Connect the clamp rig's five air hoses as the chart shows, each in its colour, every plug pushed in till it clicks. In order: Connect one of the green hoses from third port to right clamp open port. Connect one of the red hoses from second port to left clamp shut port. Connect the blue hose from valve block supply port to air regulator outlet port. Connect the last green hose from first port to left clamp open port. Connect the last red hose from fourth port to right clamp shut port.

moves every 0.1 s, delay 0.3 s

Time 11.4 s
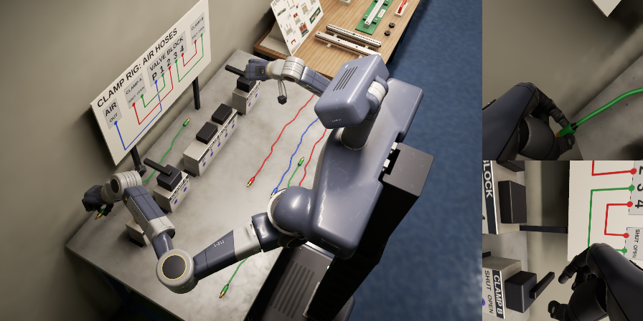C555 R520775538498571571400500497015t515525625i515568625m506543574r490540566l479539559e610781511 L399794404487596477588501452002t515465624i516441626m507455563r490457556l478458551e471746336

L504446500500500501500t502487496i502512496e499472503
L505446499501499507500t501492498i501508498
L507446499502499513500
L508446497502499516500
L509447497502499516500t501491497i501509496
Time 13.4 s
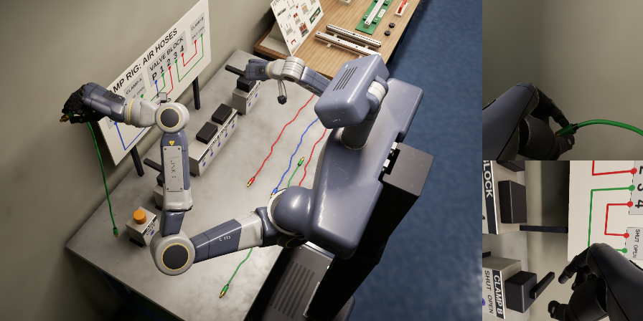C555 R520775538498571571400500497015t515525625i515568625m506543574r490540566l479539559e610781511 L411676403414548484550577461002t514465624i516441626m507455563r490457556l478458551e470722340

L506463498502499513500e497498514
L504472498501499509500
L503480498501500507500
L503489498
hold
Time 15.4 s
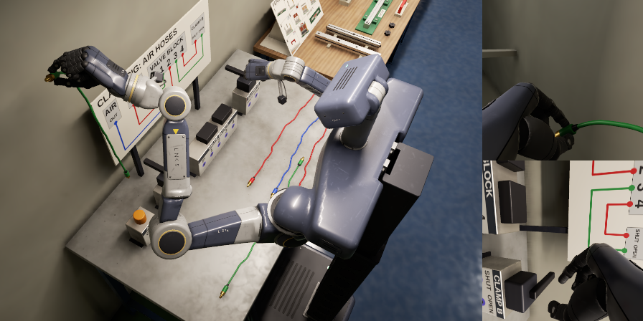C555 R520775538498571571400500497015t515525625i515568625m506543574r490540566l479539559e610781510 L414647401403520484525591466002t514465624i516442625m507455563r490457556l478458551e468719349

Le495516523
hold
hold
hold
hold
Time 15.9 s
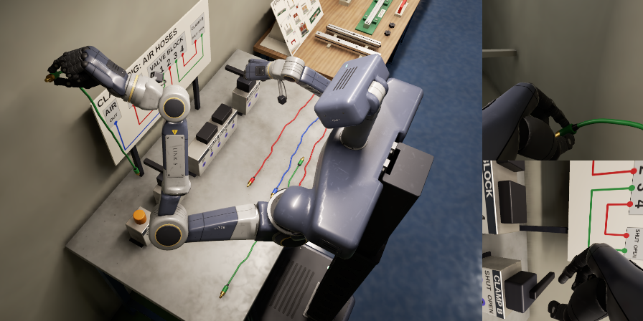C555 R520775538498571571400500497015t515525625i515568625m506543574r490540566l479539559e610781510 L414648402403520484525591466002t515465624i516442625m507455563r490457556l478458551e466725357

hold
hold
B494497500
Lt505480493i502516494 B482491500
B470485500
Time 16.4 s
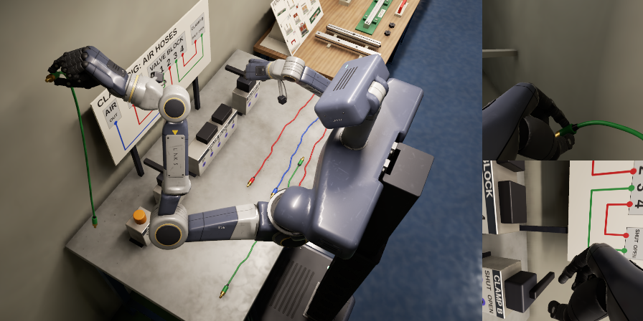C555 R520775538498571571400500497015t515525625i515568625m506543574r490540566l479539559e610781510 L414647401403520484525591466002t515465624i516442625m507455563r490457556l478458551e466725357

B460480500
B452476500
Lt504486495i502511496 B448474500
Lt503491497i501506498 B449475501
B454477501
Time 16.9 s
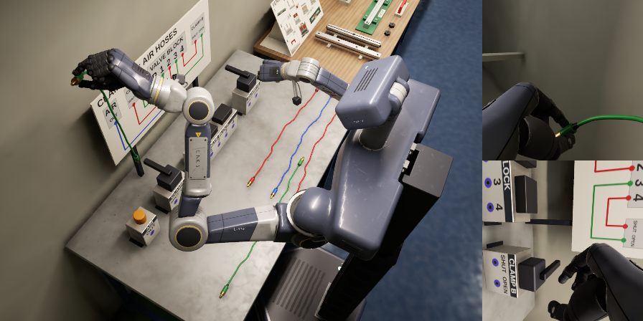C555 R537775537498571571400500497015t515525625i515568625m506543574r490540566l479539559e624781510 L430648400403520484525591466002t516465624i516441625m507455563r490457556l478458551e479725357

Lt502491497 B462481500
B472486500
B484492500
hold
hold
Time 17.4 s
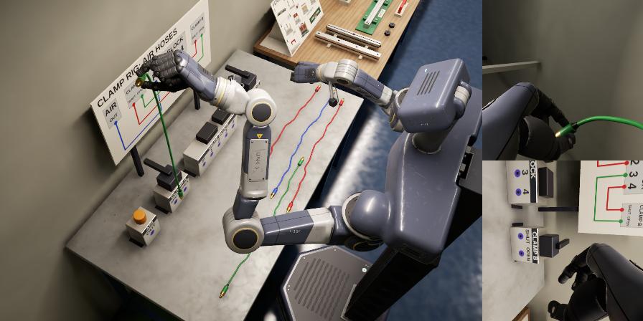C555 R565775536498571571400500497015t515525625i515568625m506543574r490540566l479539559e652781509 L460647399403520484524591466002t517465624i516440626m507455563r490457556l478458551e508725355

L495502498t501489497i501509497
Lt502487496i502511496
Lt502486495i502513496
Lt503484494i502514495
Lt503482493i502516494
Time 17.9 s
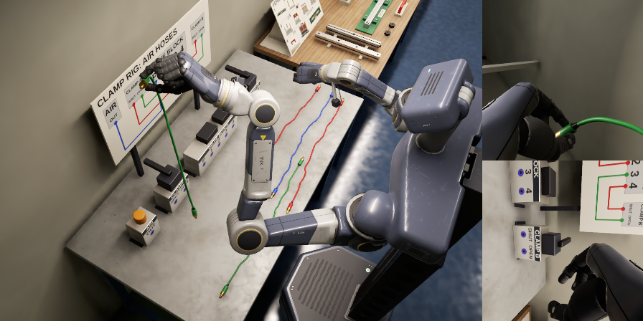C555 R566776536498571571400500497015t515525625i515568625m506543574r490540566l479539559e656781509 L460648399404521483525590466002t516465624i516441625m507455563r490457556l478458551e513725355

Lt502484495i502515495
Lt502486496i502513496
Lt502492498i501508498l500500499
hold
hold
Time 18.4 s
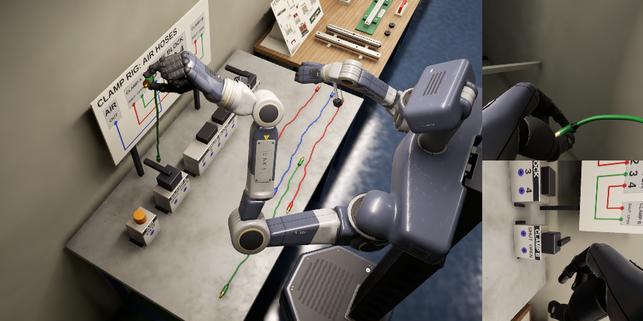C555 R567775536498571571400500497015t515525625i515568625m506543574r490540566l479539559e657781508 L462647399403520484525591466002t516464624i516441626m507455563r490457556l478458551e513725355

hold
hold
hold
hold
hold
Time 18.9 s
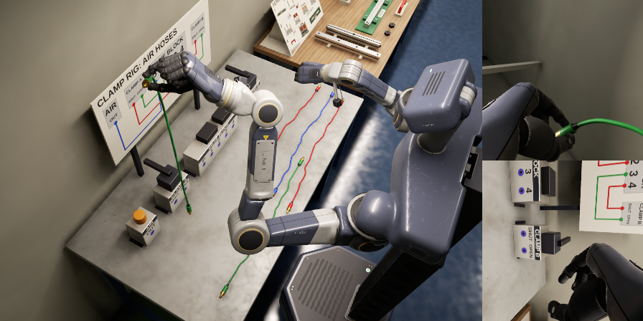C555 R567775536498571571400500497015t515525625i515568625m506543574r490540566l479539559e657781508 L462647399403520484525591466002t515465624i516440626m507455563r490456556l478458550e513725355

hold
hold
hold
hold
hold
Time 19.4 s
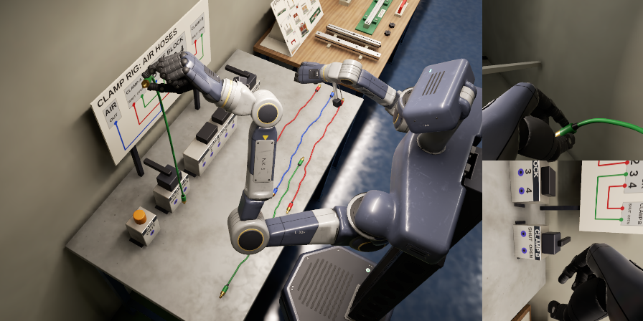C555 R567775536498571571400500497015t515525625i515568625m506543574r490540566l479539559e657781508 L461647399403520484525591466002t516465624i516440626m507455563r490456556l478458550e513725355

L510499511498503499500
L521499526495506498500
L532500542494507498500
L538502554494506498500e503482531
L541503559494506498500e505481534
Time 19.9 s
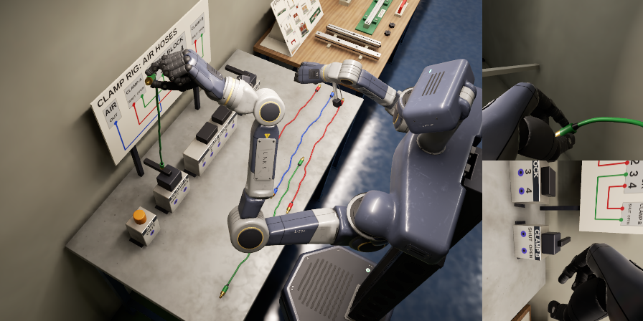C555 R567775536498571571400500497015t515525625i515568625m506543574r490540566l479539559e657781508 L464648403403521486525589463002t516465624i516440626m507455563r490456556l478458550e513725356

L542505559494507497500t501489497i501510497l500500501e508481538
L541507558495507497500t501487496i502512496e510485540
L540508557495507498500t502489496i502510497e513487541
L541510557494507498500t502491497i501508497l501500500e516488541
L541511557494507497500e519490541
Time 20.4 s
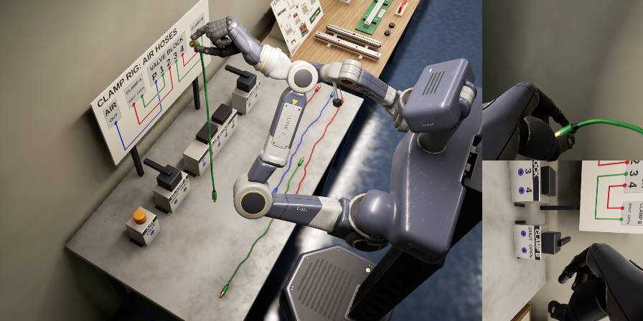C555 R567775536498571571400500497015t515525625i515568625m506543574r490540566l479539559e657781508 L485650434403524496523583449002t515465624i516440626m507455563r490456556l478458551e515715373

L541513557495507497500i501509497e521493541
L541514557495507498500t503490497e524495540
L540516557494507498500t503491497i501508498e526498538
L538517554494507498500t503489496i502509497
L531514543495507498500t502487496i502512497
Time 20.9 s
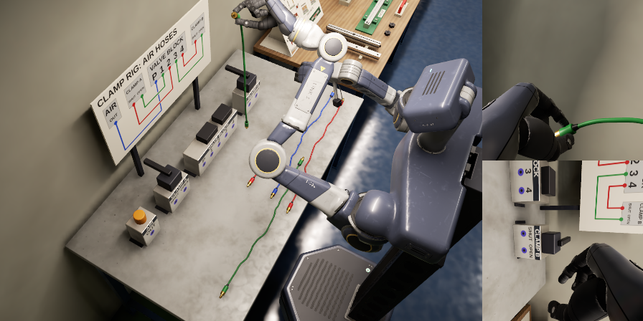C555 R567775536498571571400500497015t515525625i515568625m506543574r490540566l479539559e657781508 L507657468404529505520576438002t514465624i516440625m507455563r490456556l478458551e525709396

L522514530495507498500t502486495i502514495e517509522
L511527514494507497500t502484495i502515495e502524512
L502541501495507497500t503483494i503517494e488532501
L498541496t503482493i503518493e485529495
L499534496e490523496
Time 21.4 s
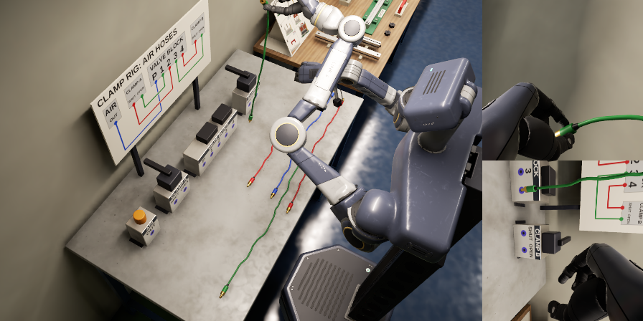C555 R568775537498571570400500497015t515525625i515568625m506543574r490540566l479539559e657781508 L524666493407534513514567428002t515464624i516441626m507455563r490456556l478458551e538709414

L501526498e493516496
L502519499t502485495i502515495e496512498
L502514499500500500500t502483494i503517494
L501513498t502482493i503518493
L499512497
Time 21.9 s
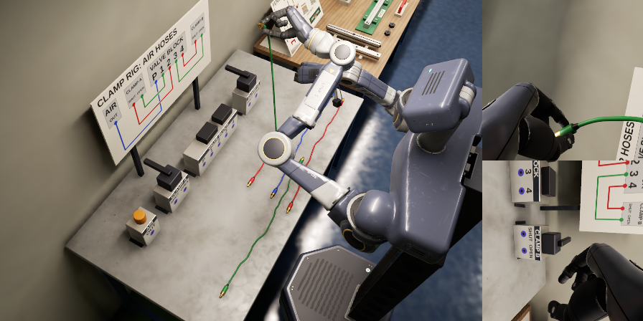C555 R567775536498571571400500497015t515525625i515568625m506543574r490540566l479539559e657781508 L524686493408536517512565425001t515464624i516441626m507455563r490456556l478458551e532723412

L499512497
L501513498t503485495i503515495
L501513499t502491497i502510497
L501513498t502493498i501508498
L501513498
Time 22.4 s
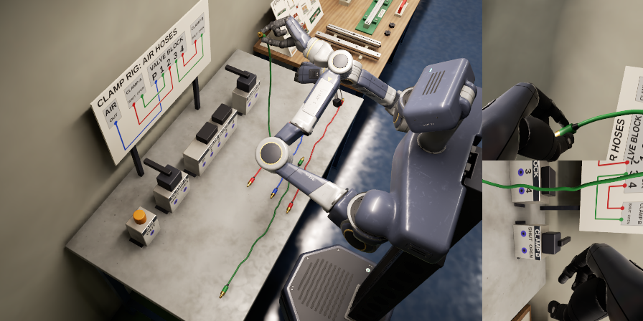C555 R567775536498571571400500497015t515525625i515568625m506543574r490540566l479539559e657781508 L524693493408536517512565425001t515464624i516441626m507455563r490456556l478458551e531729411

L500508498
hold
hold
hold
hold
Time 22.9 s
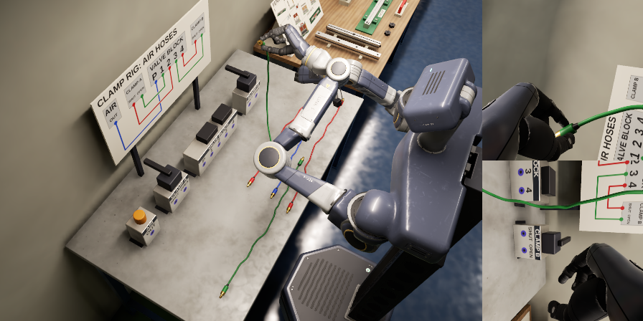C555 R567775536498571571400500497015t515525625i515568625m506543574r490540566l479539559e657781508 L524700493408536517512565425002t516465624i515440626m507455563r490456556l478458551e530733411

hold
L500499497
hold
hold
hold
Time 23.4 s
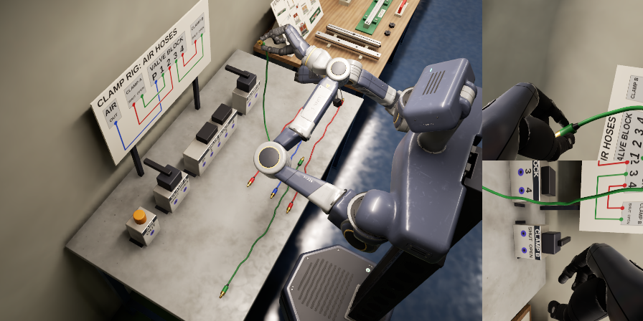C555 R567775536498571571400500497015t515525625i515568625m506543574r490540566l479539559e657781508 L524700493408536517512565425002t516465624i515440626m507455563r490456556l478458551e530733411

hold
hold
Lt500492498i502509497
hold
hold
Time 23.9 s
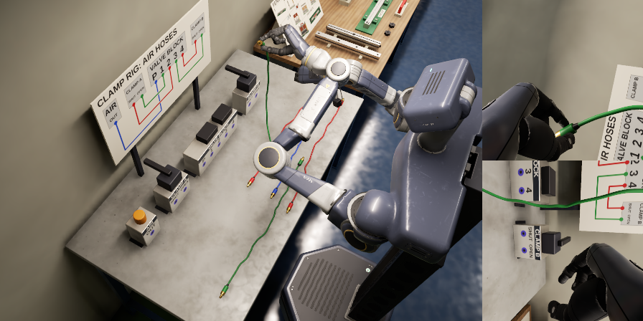C555 R567775536498571571400500497015t515525625i515568625m506543574r490540566l479539559e657781508 L524700493408536517512565425002t516465624i515440626m507455563r490456556l478458551e530733411

hold
hold
hold
hold
L496506491500499498500
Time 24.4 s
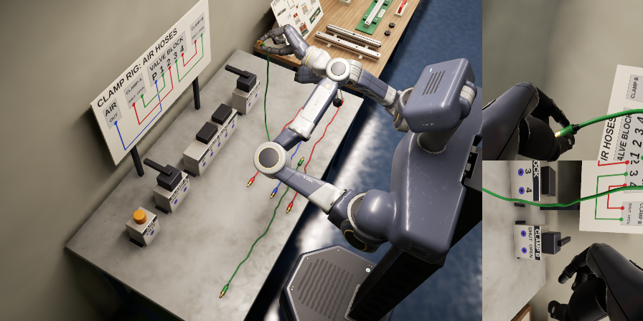C555 R567775536498571571400500497015t515525625i515568625m506543574r490540566l479539559e657781508 L524700493408536517512565425002t515465624i516441626m507455563r490456556l478458551e530733411

L491514482499498496500e492508490
L486522474499497493500e488514484
L482528467500496491500e486520479
L478534461500495490500t502490497e486526474
L476538458500495489500t502488496i501510496e486529468
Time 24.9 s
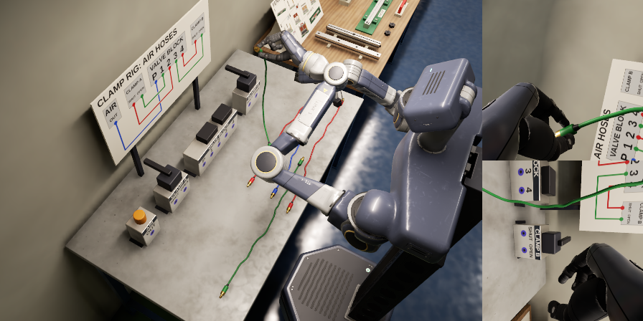C555 R567775536498571571400500497015t515525625i515568625m506543574r490540566l479539559e657781508 L521704488409540514516563424002t515465624i516441626m507455563r490456556l478458551e528735408

L476539457499495488500t502486495i501512495
L476539457499494488500t502485495i502514495
L476539457499494488500t502484494i503516494
L475539457499494488500t502482493i503518493e498531460
L475539457500494488500e502530459
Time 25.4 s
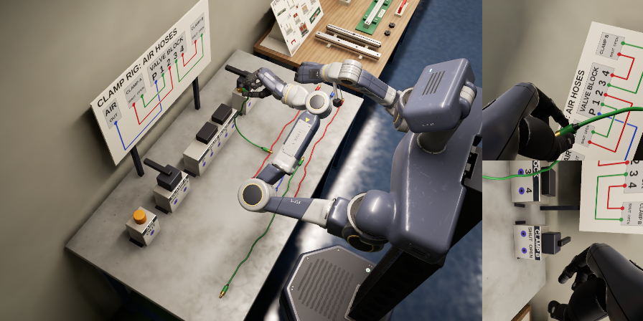C555 R567775536498571571400500497015t515525625i515568625m506543574r490540566l479539559e657781508 L509725466419558507535558426001t515464624i516441625m507455563r490456556l478458551e520750392

L476539457500494488500t501486495i502515495e507532459
L476541459499495488500t502484494i503517494e513532460
L477543461499495488500t501490496i502512496e517531462
L478545462499494488500t501493498i501508497e521530464
L479546463499494488500e525529467
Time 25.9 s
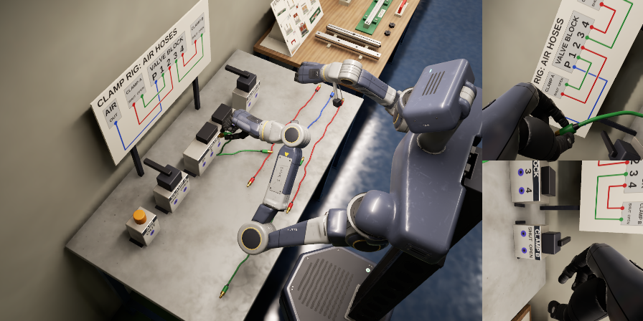C555 R567775536498571571400500497015t515525625i515568625m506543574r490540566l479539559e657781508 L495748442434575498555547431001t515464624i516440626m507455563r490456556l478458551e521768370

L479547464499495488500i501508498e527527471
L479548465500495488500e528524475
L479548465500495489500e528520479
L480548465499495489500t501491497i502509497e526517483
L480548464499494488500t500492498e523513487
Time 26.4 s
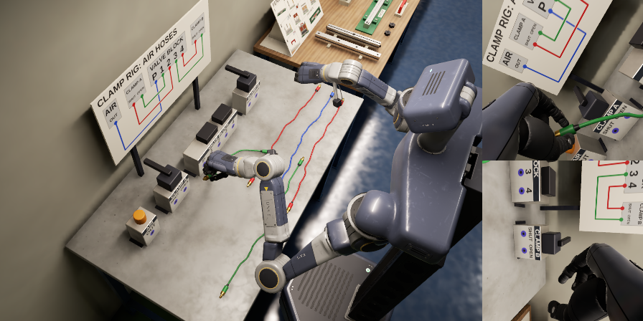C555 R567775536498571571400500497015t515525625i515568625m506543574r490540566l479539559e657781508 L483775422453588491571531437002t515465624i516440626m507455563r490456556l478458551e534785350

L479548464500494488500e519510489
L478548465500495489500t501490497i501510497e515507491
L479547465499495489500t501491497i500508497e510504493
L479546463499495490500t501489496i501510497e506501494
L478545461500496491500t501487496i502512496e503499493
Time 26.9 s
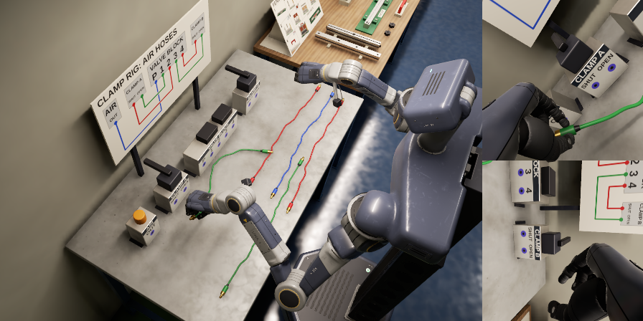C555 R567775536498571571400500497015t515525625i515568625m506543574r490540566l479539559e657781508 L472803402476596487582513445002t515465624i516441625m507455563r490456556l478458551e548794341

L476539457500498495500t501486495i502514495
L475532455500499499500t502485494i503516494
L478524458t501483494i503518493
L481516464
L486511475
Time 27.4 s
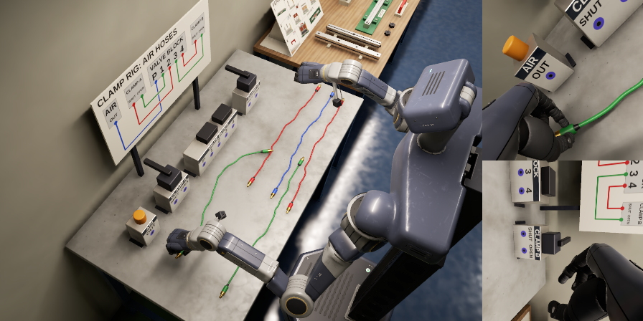C555 R567775536498571571400500497015t515525625i515568625m506543574r490540566l479539559e657781508 L460828380492599485587499450000t515464624i516441626m507455563r490456556l478458551e551794337

L492507483t501490496
L498508490t501495498i501506498m500500501r500501501
Lt500501501i500499501m500501511r500503510l501503508
Lt500499500i500501500m500501509r500503508l501502507
L501507499m500500505r500501504l500501504
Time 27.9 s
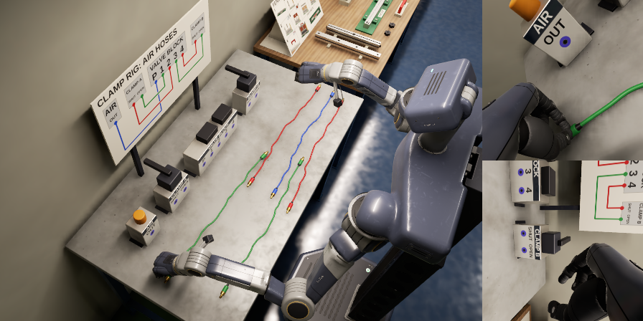C555 R568775536498571571400500497015t515525625i515568625m506543574r490540566l479539559e657781508 L452833366491599485587501450000t516458622i517447623m507455563r490456556l478458551e550792334

L500501499500500500500m500500499
Lr500500498l500500499
Li500502499
Lt500498500m500500499l501500499
L502501500
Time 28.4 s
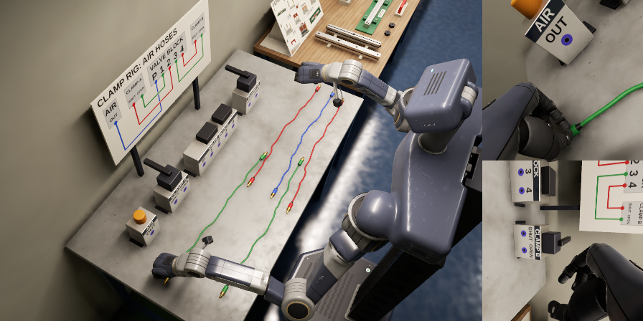C555 R567775536498571571400500497015t515525625i515568625m506543574r490540566l479539559e657781508 L451833365491598485587501450000t515459623i517447624m507456571r490459563l478460557e550792334

L501499499
hold
hold
L501500501
hold
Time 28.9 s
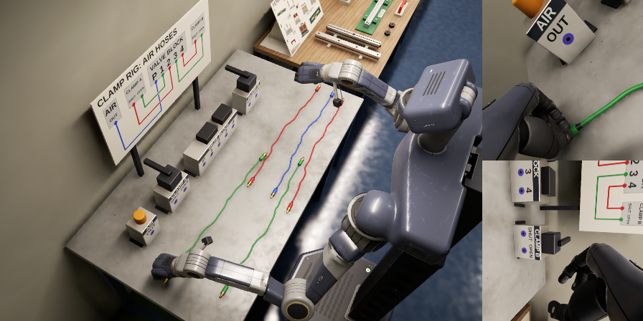C555 R567775536498571571400500497015t515525625i515568625m506543574r490540566l479539559e657781508 L451833365491598485587501451000t515458623i517446624m507456570r490460562l479461556e550792334

L501499499i500503499
hold
hold
Lt501496499i501504499m500500499r500499499
Lt501497499
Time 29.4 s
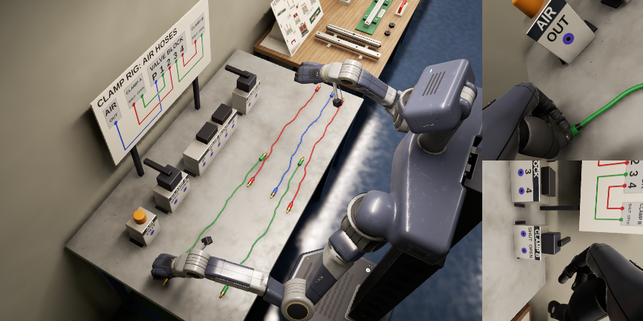C555 R567775536498571571400500497015t515525625i515568625m506543574r490540566l479539559e657781508 L451833365491598485587501451000t515459623i517446624m507456570r490460562l479461556e550792334

Lt500503500i500498500m500500501r500500501l500500501
Lt500512501i499490501m499500502r500501503l500500502
Lt499516501i498486501m499499503r500502503
Lm500500502r500501503l500500502
Li499494500m500500502r500500502l500500502
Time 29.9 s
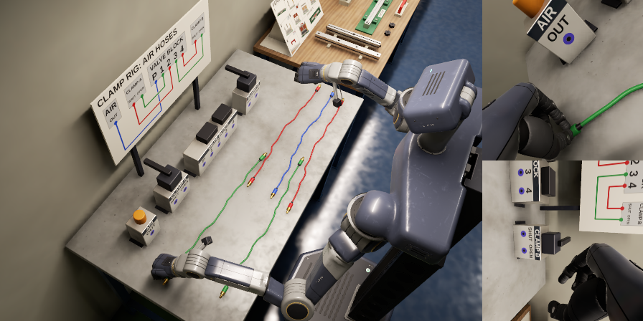C555 R567775536498571571400500497015t515525625i515568625m506543574r490540566l479539559e657781508 L451833365491598485587501450000t515460623i517446624m507456570r490459562l479461556e550792334

Lm500500502
Li500499500m500500502
L502501500
L503505501
R500501498500501501500 L504507501499500500500
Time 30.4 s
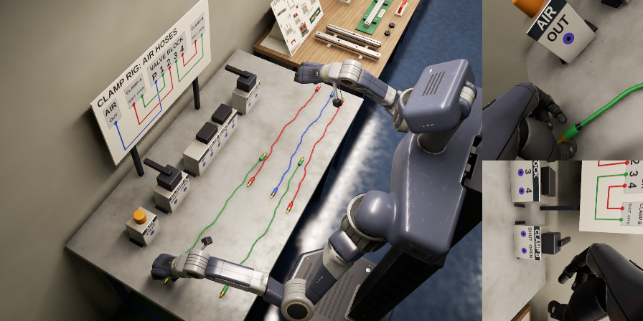C555 R567775536498571571400500497015t515525625i515568625m506543574r490540566l479539559e657781508 L451833365491598485587501450016t515475624i515432625m506456573r490460566l479461559e550792334

R495507491502503503500 L504504501497500501500
R488514483503506506500 L502500501495500502500
R481521474504509509500 L501498501493500503500
R476527467505511510500 L501498501492500505500
R471531462504513510500e472529468 L502498501490500506500
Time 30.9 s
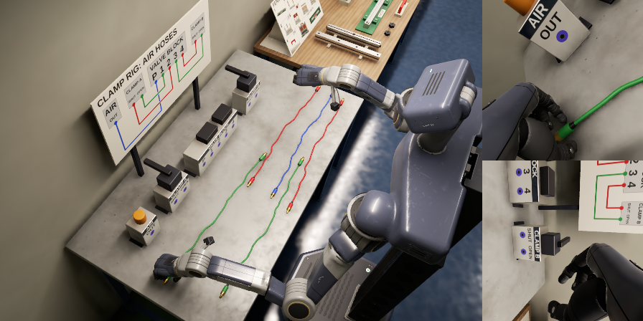C555 R565777534498570572400497501015t515525625i515568625m506543574r490540566l479539559e656783507 L452835365490598482587500451016t515475624i515432625m506456574r490460566l479461559e551793334

R469533459503515510500e466522472 L502498502489500506500
R469533459502515507500e460514479 L502497502489500506500
R470532461499514503500e453503493 L502497502489500506500
R471530465497513500500e448495499 L502498502490499506500
R472527468496512498500e446492496 L501498502491500505500
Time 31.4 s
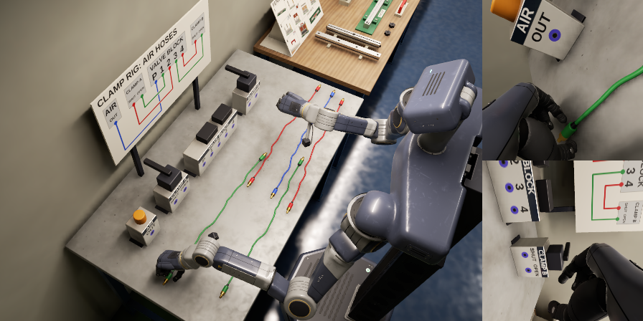C555 R550794514504565575405479524015t515525625i515568625m506543574r490540566l479539559e642798491 L452834366481592465587500451016t515475624i515432625m506456574r490460566l479461559e553795336

R472530467494512495500e444489490 L502497502490500505500
R470536465492513491500e441485482 L502498501489500506500
R475538470492512490500e450486478 L502498502490500506500
R484537480494510491500 L501498501491500505500
R493531490496506494500 L502498501493500504500
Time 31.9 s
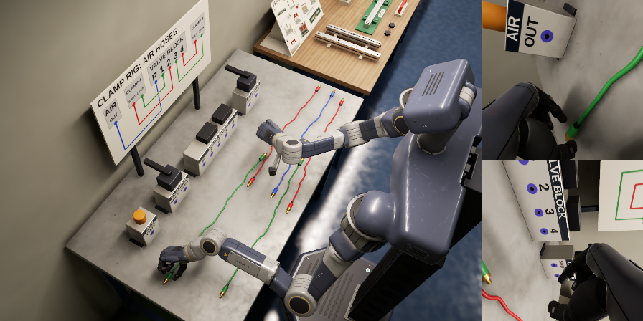C555 R535812495526570567414486549015t515525625i515568625m506543574r490540566l479539559e614796487 L452833366472581448587499451016t515475624i515432625m506456574r490460566l479461559e555797339

R499522497 L503497502496500502500
R501513500 L502497502498500501500
R502505501
hold
hold
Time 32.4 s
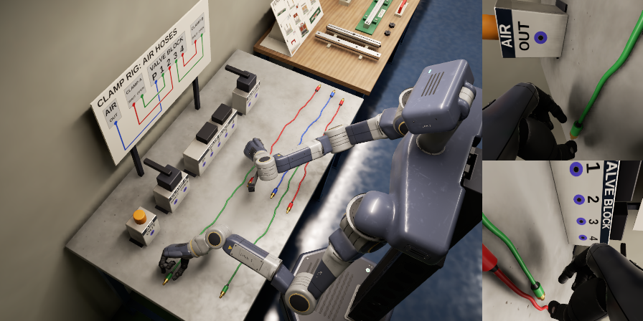C555 R529829487543570557420500560015t515525625i515568625m506543574r490540566l479539559e598792478 L452832366466571439587499451016t515475624i515432625m506456574r490460566l479461559e556798341

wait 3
R501500500 L502498501
L502499502
R501499500
hold
hold
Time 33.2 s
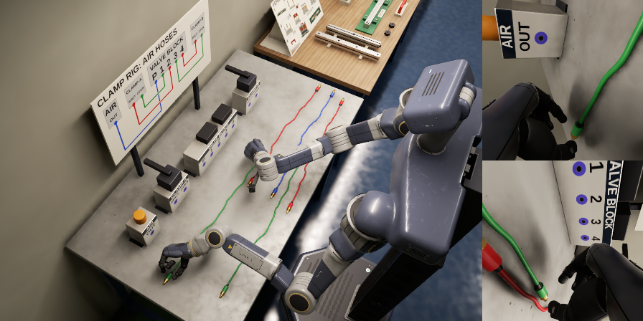C555 R529830487543570557420500560015t515525625i515568625m506543574r490540566l479539559e598792477 L452832366466571438587499451016t515475624i515432625m506456574r490460566l479461559e556798341

hold
Le502503507
Le506507514
Le507507516
Le507506516
Le506506516
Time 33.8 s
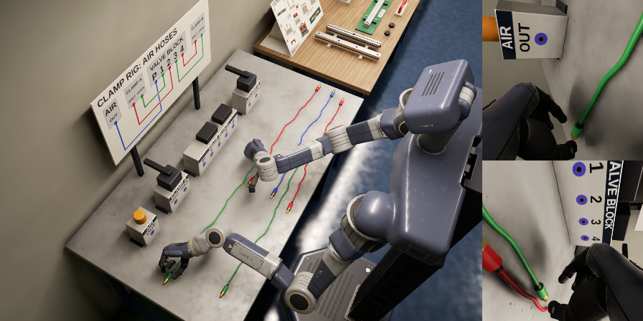C555 R529829487543570557420500560015t515525625i515568625m506543574r490540566l479539559e598792477 L452832366466571438587499451016t515475624i515432625m506456574r490460566l479461559e556799342

Le505505515
hold
hold
Le500501503
hold
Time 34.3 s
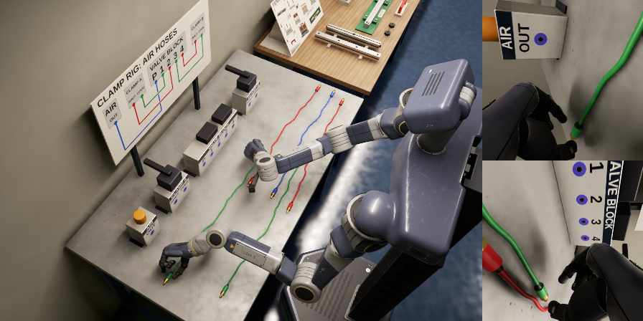C555 R529829487543570557420500560015t515525625i515568625m506543574r490540566l479539559e598792477 L452832367466571438587499451016t515475624i515432625m506456574r490460566l479461559e561803351

hold
L501498500
hold
Re503505492
Re506509485
Re506509484
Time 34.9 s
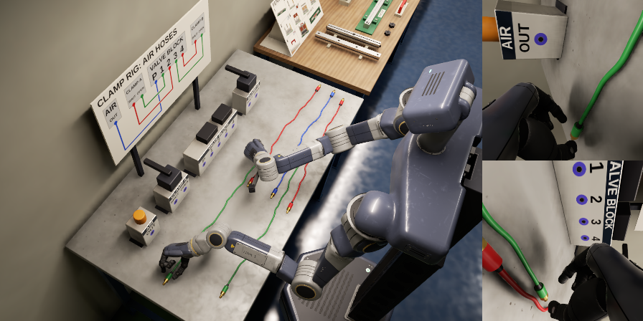C555 R529829487543570557420500560015t515525625i515568625m506543574r490540566l479539559e598792477 L452832367466571438587499451016t515475624i515432625m506456574r490460566l479461559e561803352

Re505508485
Re505507485
Re504506486
hold
hold
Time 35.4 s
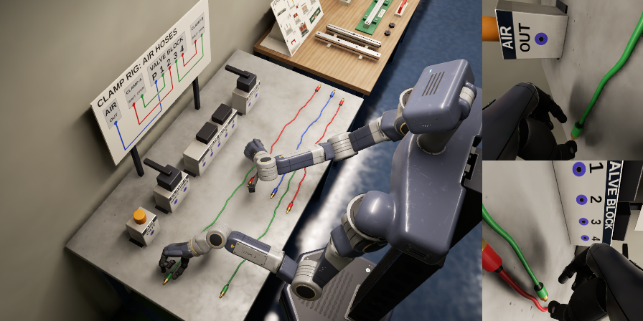C555 R529829487543571557420500560015t515525625i515568625m506543574r490540566l479539559e601796471 L452832366466571438587499451016t515475624i515432625m506456574r490460566l479461559e561803352

hold
R503506499t500504499i500497499r500500499
R504512498t501508498i501493498m500500498r500500497l500500498
R503513498500500501500t500502500i500499500m500501500r499500500l501500500
R501511499t500504500i500497500m500500499r500500499l500500499
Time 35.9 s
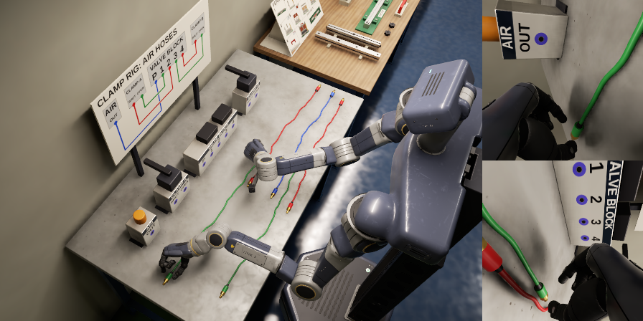C555 R529829487543570557420500560015t515525625i515568625m506543574r490540566l479539559e602798467 L452832366466571438587499451016t515475624i515432625m506456574r490460566l479461559e561803352

R501508500t500501501i500499501m500500501r500500501l500500501
R501504500t500503501i500497501r500500501l500500501
R502502500t501503500i500497500
Rt501505500i500495500
Rt501505500i500495500
